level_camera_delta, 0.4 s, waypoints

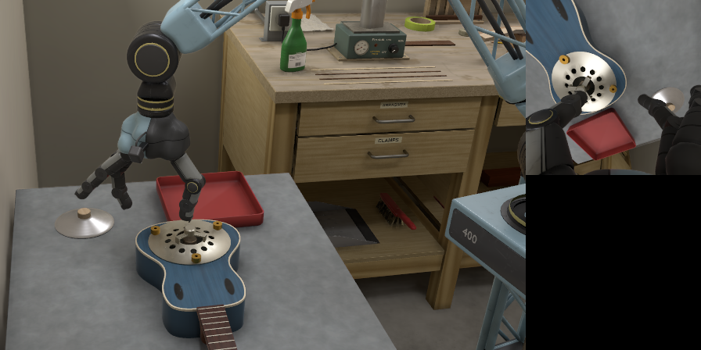R -146 658 1128, 0 100 -1, -97 0 26, 89, tips 0 -58 176, 30 124 157, 0 55 178, -30 124 157. Camera 780, 3 46 89, 100 -7 0

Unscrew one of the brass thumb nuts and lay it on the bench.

R500506500500572500486t500509500i500501500m500492499r500501500
